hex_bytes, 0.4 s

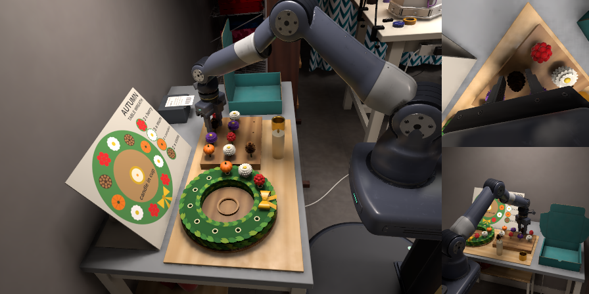R -96 628 870, 1 100 0, 64 -1 77, 45. Base. Camera 695, -7 64 76, 99 12 0

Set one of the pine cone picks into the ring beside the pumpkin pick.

7FC8068227FE817800CDA800800800
